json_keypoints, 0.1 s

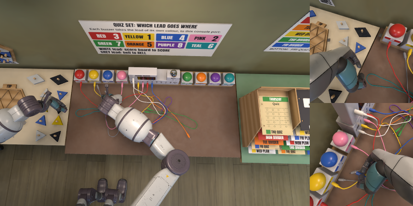R 760 -98 66, 29 69 -66, 15 -72 -68, 0, tips 26 42 134, 27 67 136, 9 56 78. L 675 152 86, -18 -54 -82, -55 -64 54, 10, tips 24 -36 133, 26 -80 135, 9 -54 93. Base. Camera 469 -406 1236, 22 0 -98, 3 -100 1
{"right": {"points": [725.4, -180.4, 146.0, 758.7, -90.6, 73.0, 761.7, -105.0, 59.4], "thumb": [25.8, 42.4, 134.0], "index": [27.4, 67.3, 136.1], "middle": [8.6, 55.9, 78.4]}, "left": {"points": [696.4, 216.1, 184.4, 666.5, 141.9, 93.6, 683.1, 161.3, 77.4], "thumb": [24.3, -36.5, 133.2], "index": [26.1, -80.2, 135.5], "middle": [8.8, -54.1, 92.6]}, "base": [0.0, 0.0, 0.000]}

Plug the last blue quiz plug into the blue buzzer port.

{"right": {"points": [725.1, -180.6, 146.4, 758.6, -90.9, 73.4, 761.6, -105.3, 59.9], "thumb": [27.8, 52.4, 129.0], "index": [29.4, 58.2, 130.1], "middle": [8.6, 56.0, 78.7]}, "left": {"points": [696.4, 215.9, 184.8, 666.6, 141.7, 94.0, 683.1, 161.1, 77.8], "thumb": [24.1, -36.1, 133.2], "index": [25.8, -80.9, 135.2], "middle": [8.8, -54.1, 92.7]}}
